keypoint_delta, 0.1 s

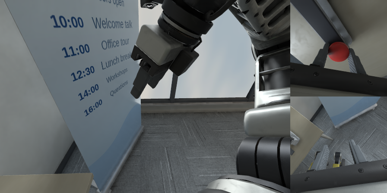R 1 113 227, -38 88 30, 62 0 78, 49. L -500 365 9, 0 100 1, -73 0 -68, 44. Base. Camera 1207, 0 52 85, 100 0 0

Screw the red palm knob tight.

R500500500 L500500500496500513504501483 B500500500
